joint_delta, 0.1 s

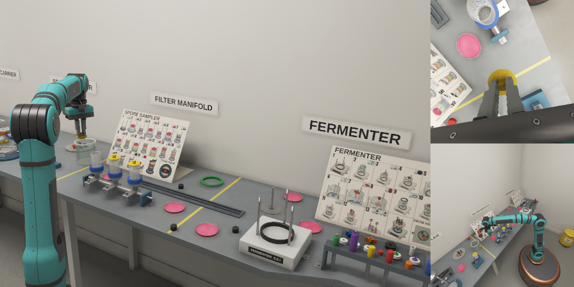R joints -57 4 88 0 88 -34, 407 537 228, -1 1 -100, -100 -1 1, 13. Base. Camera -167 -1050 745, 62 72 -33, 76 -64 3

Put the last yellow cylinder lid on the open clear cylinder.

R550438568496492440497 B500500500
